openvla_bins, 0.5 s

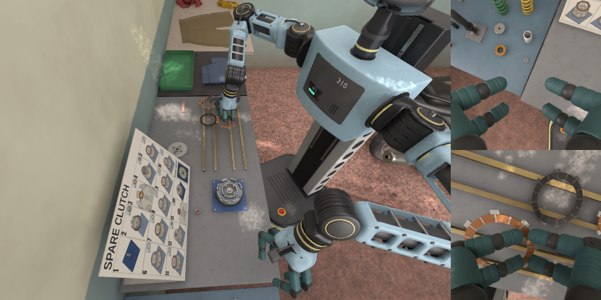R -11 -145 956, -21 62 76, -35 -77 53, 4, tips 19 -10 109, 19 10 109, -19 10 109, -19 -10 109. L 108 277 490, -39 75 54, -43 -67 61, 41, tips 19 28 113, 19 -28 113, -19 -28 113, -19 28 113. Base. Camera 1450, 4 -58 -81

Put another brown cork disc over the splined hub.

88 181 75 102 84 135 0 128 128 128 128 128 128 128 128 128 128 128 128 128 128 128 128 128 128 93 128 128 128 128 128 128 128 128 128 128 128 128 128 128 128
